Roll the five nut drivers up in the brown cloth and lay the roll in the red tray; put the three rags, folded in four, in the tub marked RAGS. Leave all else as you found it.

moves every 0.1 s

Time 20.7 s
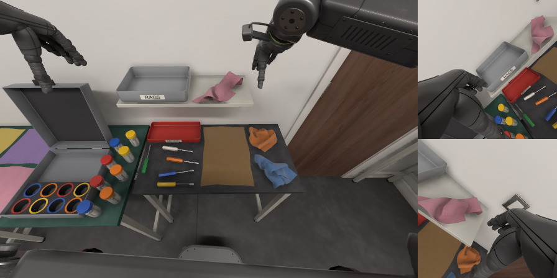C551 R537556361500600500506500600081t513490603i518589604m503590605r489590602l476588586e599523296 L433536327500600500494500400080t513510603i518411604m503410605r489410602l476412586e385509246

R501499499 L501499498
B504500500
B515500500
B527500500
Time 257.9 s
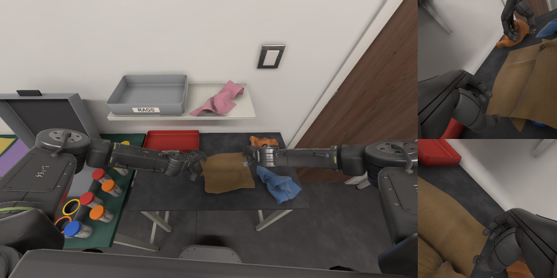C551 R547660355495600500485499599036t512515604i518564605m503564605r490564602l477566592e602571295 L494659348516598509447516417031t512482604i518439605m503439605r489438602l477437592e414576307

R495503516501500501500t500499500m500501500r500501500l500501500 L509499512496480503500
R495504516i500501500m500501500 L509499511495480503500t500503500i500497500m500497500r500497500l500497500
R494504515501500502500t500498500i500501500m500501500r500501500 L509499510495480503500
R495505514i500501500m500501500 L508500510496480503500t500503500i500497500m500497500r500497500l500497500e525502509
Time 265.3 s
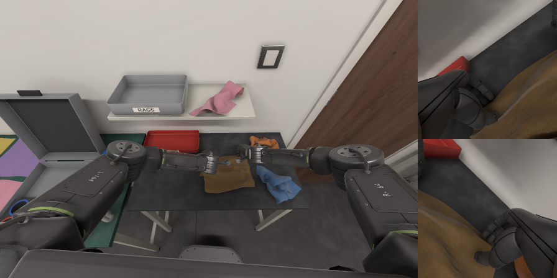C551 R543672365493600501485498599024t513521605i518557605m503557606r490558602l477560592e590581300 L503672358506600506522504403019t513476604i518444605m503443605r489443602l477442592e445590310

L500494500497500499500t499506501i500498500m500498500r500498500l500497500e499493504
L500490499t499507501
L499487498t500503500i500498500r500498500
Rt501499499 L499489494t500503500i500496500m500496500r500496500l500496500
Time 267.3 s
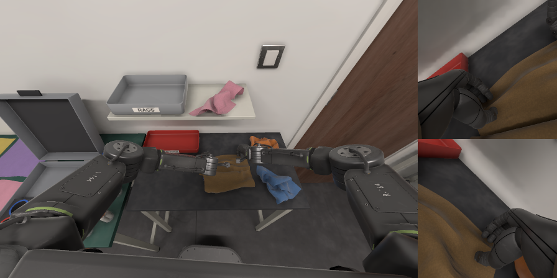C551 R543672365493600501485498599024t512521605i518558605m503558605r490558602l477559592e590581299 L503673355507600503522502402016t514471602i518444604m503440604r489441602l477439592e443590309

Rt501512497i500494499m500497499 L499500501i500506499m500506500r500505500l500505500
Rt502519494i499491497m500494498r500495500l500495500 L499499502i499504499m500505500r500505500l500505500
Rt501516495 L499499502t500497499i499504499m500504500r500504500l500504500
Ri500495498r500498500l500498500 L499500502t500497500m500503500r500504500l500504500
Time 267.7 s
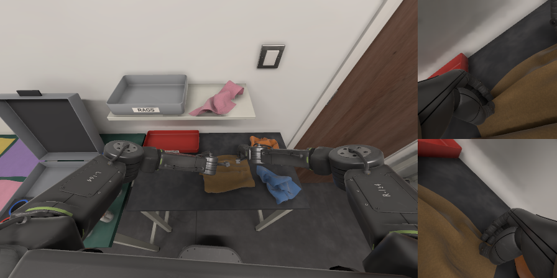C551 R543673364493600501485498599001t514537600i517549603m503553604r490551602l476553592e590581299 L502673355507600503522502402001t514462600i517450603m504447604r489447602l477445592e443590309

Rt499489504i501505502m500502502r500501500l500501500 Lt500500501i500502500m500501500
Rt499491503m500502501r500499500l500499500 L499499501t499503502i500501501m500500501r500503500l500502500
Rt500499501i500500501m500500501r500498500l501498500 Lt499505502l500502500e503497502
Rt500495501i500500501m500500501r500501500l501501500 Lt499505502i501500500r500502500
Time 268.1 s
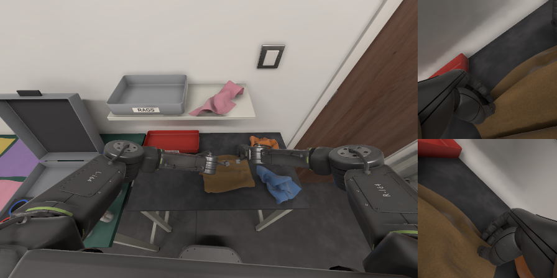C551 R543673364493600501485498599009t513531603i518553605m504553604r490550602l476552592e590581299 L502673356507600503522502402002t514464602i517450604m504448604r489451602l477448592e443590309

L500500499t499504502r500502500l500502500
Rr500503500l500503500 Lt500504502i500499501
Rm500501501 Lt500503501i500499501m500499501
Lr500501500l499501500
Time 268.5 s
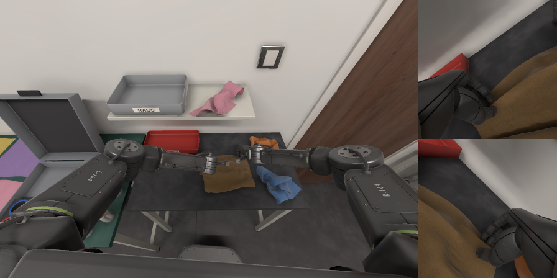C551 R543673365493600501485498599012t513527604i518552605m504552605r490553602l477555592e590581299 L502673356507600503522502402007t513469604i517449605m504448604r489452602l477450592e444589310

Rt499499501i500501500m500501502 Lm500500501r500501500l499502500
Rt499499501
Rt500500501i500499500m500500501r500497500l500497500 Lt500497499i500502499m500501500l500501500
Rt501507498i500495499m500499499r500493500l500493500 Lt501491497i500505498m500502499
Rt501514495i499491497m500496498r500493500l500493500 Lt501486495i500508498m500504499
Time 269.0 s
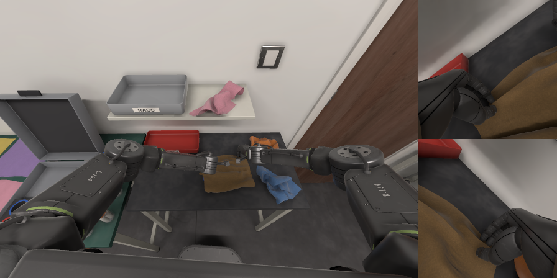C551 R543673365493600501485498599008t513530604i518550605m504551605r490549602l477550592e590581299 L502673356507600503522502402001t513465602i518452604m504450604r489453602l477452592e444589310

Rt502517494i499490497m500495498r500495500l500495500 Lt501488495
Li499506498
Ri500494498 Lt501491497m500502500r500501500l500501500
Rt501509496i500493498r500499500l500499500 Li499507498
R500499499t501510496m500498500r500498500l500498500
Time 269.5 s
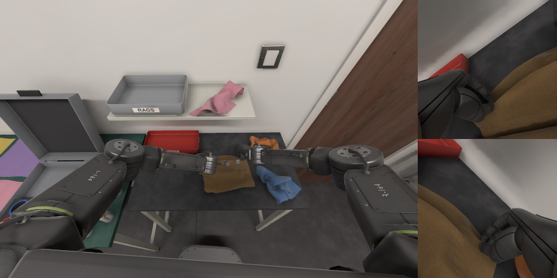C551 R543673364493600501485498599000t513537602i517547604m504547603r490545602l477547592e590581299 L502673356507600503522502402000t513461601i517452605m503452604r489454602l477453592e444589310

Lt502492496i500508497m500503499r500502500l500502500
Ri500492497 Lt502491496i500509497
Rt501510496m500498500r500499500l500499500 Lr500502500
Ri499491497r500499500 Lm500503499
Rt501511496m500498499l500499500
Rm500498499r500499500
R499497499r500499500l500499500 L499498499
R499495498i500490496m500497499 L499495498
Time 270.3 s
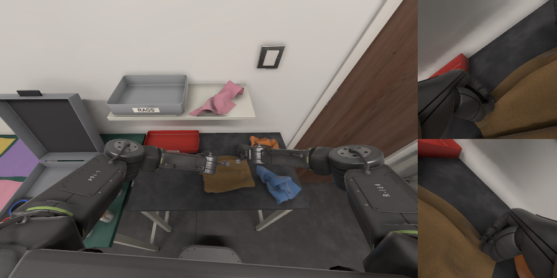C551 R543673364493600501485498599000t513537603i517547605m503545604r490542602l476544592e590581299 L502673356507600503522502402000t513460601i518453605m503453604r489456602l477455592e444589310

R499492497r500499500e502493502 L499492498l500501500
R500490496t501512495e504491502 L499490497
R500488495t501512495l501499500 L499488496
R500487496 L499488495
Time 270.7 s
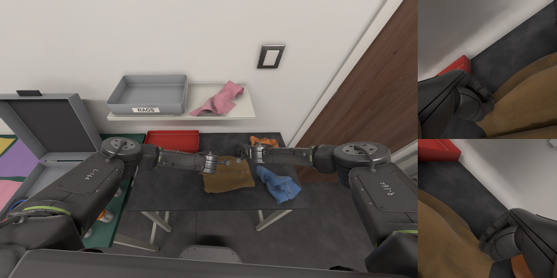C551 R543669363493600501485498599000t513537603i518547605m503545604r490541602l477543592e592578299 L502669355507600503522502402000t513460601i518453605m503453604r489456602l477455592e442587310

R499491496 L500491496
hold
R500498499
hold
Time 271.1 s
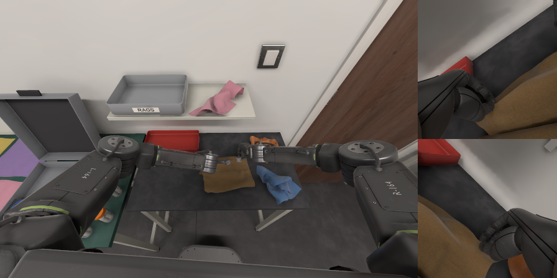C551 R543667363493600501485498599000t513537603i518547605m503545604r490541602l477543592e593577299 L502667354507600503522502402000t513460601i518453605m503453604r489456602l477456592e441587311

L499499499
hold
R500493496501500501500 L499495497501500500500
R500487494 L499491495
R500482492502500501500 L500488493502501500500
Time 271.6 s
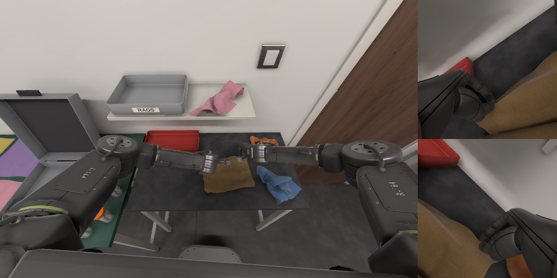C551 R543665362492600502485497599000t513537603i518547605m503545604r490541602l477543592e595576298 L502666354507600504522502402000t513460601i518453605m503453604r489456602l477456592e440586311

R499482490 L499487492502501500500
R500483489502500500500 L500488492502502500500
R500484489502500500500 L500488492502502500500
R500484488502500501500 L500489491502502500500e496494502
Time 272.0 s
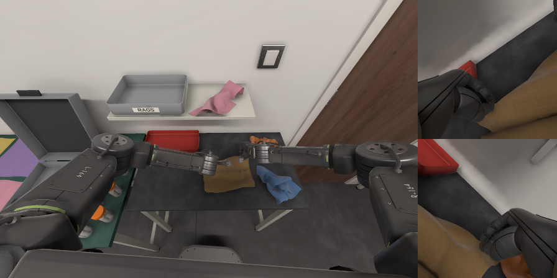C551 R543659359492600504485495599000t513537603i518547605m503545604r490541602l477543592e599573296 L502662351507600506520505402000t513460601i518453605m503453604r489456602l477456592e438585311

R500485487502500501500 L499490490502501500500e496494502
R500486486 L500491489502501500500
R501487485502500501500 L500491488502501500500
R501488484e511493493 L500491488502502500500
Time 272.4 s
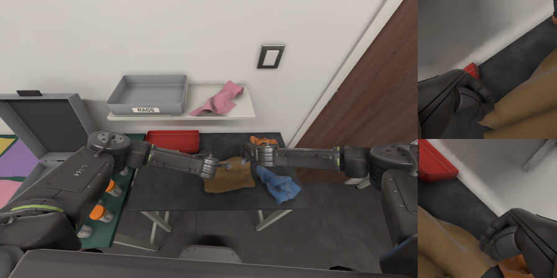C551 R544654355491599507485492599000t513537603i518547605m503545604r490541602l477543592e604572293 L502658348507599509518507402000t513460601i518453605m503454604r489456602l477456592e436583312

R501489482502499501500 L500492487502502500500
R501491482 L500494487502501500500
R501493481502500500500 L500495487502501500500
R501495481502500501500 L501495486502502500500
